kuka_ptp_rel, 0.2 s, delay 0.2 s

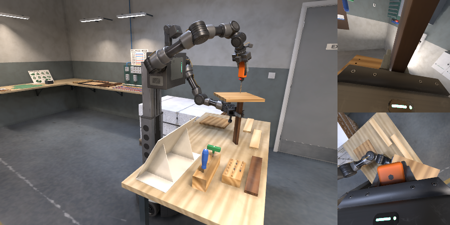R joints 121 7 -103 70 -63 31 99, 628 5 537, 20 40 -90, 90 -43 1, 42. L joints 28 -6 -4 62 -50 -1 -1, 658 -52 230, 55 -84 4, 84 55 -1, 17. Torso joints 877. Base. Camera 792 -1372 636, -45 84 -30, 88 47 1

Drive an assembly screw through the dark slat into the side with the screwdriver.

R: PTP_REL {A1 1.15, A2 -0.26, A3 0.27, A4 -0.58, A5 -0.83, A6 1.02, A7 -0.15}
R: GRIP(31.8)
L: PTP_REL {A1 -0.32, A2 -0.03, A3 0.06, A4 0.67, A5 -0.09, A6 -0.23, A7 0.13}
L: GRIP(0.4)
